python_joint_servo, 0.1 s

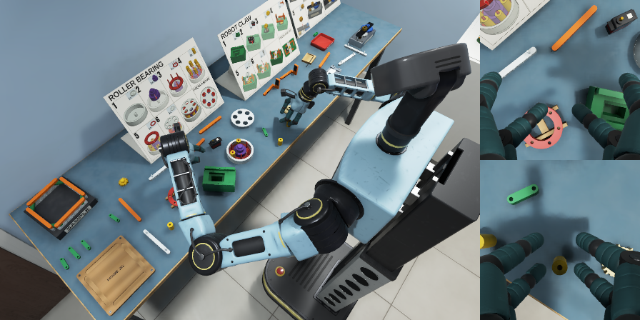R joints 8 51 -21 122 -130 78 -86, 445 -226 52, 32 22 -92, 56 -83 0, 31, tips 19 -23 131, 19 23 131, -19 23 131, -19 -23 131. L joints 45 43 -38 95 62 -84 82, 570 213 131, 31 -27 -91, -66 -76 0, 112, tips 19 66 131, 19 -66 131, -19 -21 131, -19 21 131. Torso joints 699. Base. Camera 40 538 1030, 35 -41 -84, -76 -65 0
right.servo_j([0.136, 0.894, -0.373, 2.128, -2.270, 1.364, -1.505])
right.gripper.move(0.031)
right.move_thumb(0.019, -0.023, 0.131)
right.move_index(0.019, 0.023, 0.131)
right.move_middle(-0.019, 0.023, 0.131)
right.move_ring(-0.019, -0.023, 0.131)
left.servo_j([0.793, 0.744, -0.667, 1.653, 1.084, -1.461, 1.426])
left.gripper.move(0.112)
left.move_thumb(0.019, 0.066, 0.131)
left.move_index(0.019, -0.066, 0.131)
left.move_middle(-0.019, -0.021, 0.131)
left.move_ring(-0.019, 0.021, 0.131)
torso.move(0.699)
base.move(0.000, 0.000, 0.000)

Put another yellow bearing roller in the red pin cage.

right.servo_j([0.114, 0.879, -0.382, 2.107, -2.298, 1.337, -1.518])
right.move_thumb(0.019, -0.023, 0.132)
right.move_index(0.019, 0.024, 0.131)
right.move_middle(-0.019, 0.024, 0.131)
right.move_ring(-0.019, -0.024, 0.131)
left.servo_j([0.795, 0.745, -0.667, 1.654, 1.085, -1.463, 1.427])
left.move_index(0.019, -0.065, 0.131)
left.move_middle(-0.019, -0.022, 0.131)
torso.move(0.698)
